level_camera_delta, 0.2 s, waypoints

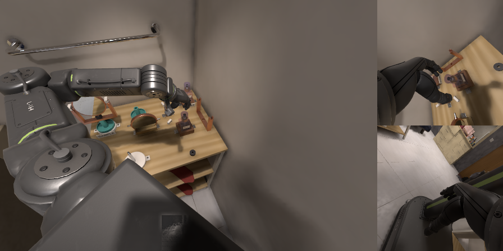R 164 810 -260, -12 99 5, -82 -7 -56, 81, tips 13 -10 103, 18 89 104, 3 90 105, -11 90 102, -24 88 86. L -41 389 391, -20 96 17, -82 -7 -57, 55, tips 12 -6 104, 20 -73 105, 5 -73 105, -8 -33 55, -18 -32 49. Base. Head 35 51. Camera 1363, 0 78 62, 100 0 0

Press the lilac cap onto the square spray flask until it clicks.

R500500500500500500500 L494496484499500500500t499501500i500499500m500500500r500500500l500500500 E499500
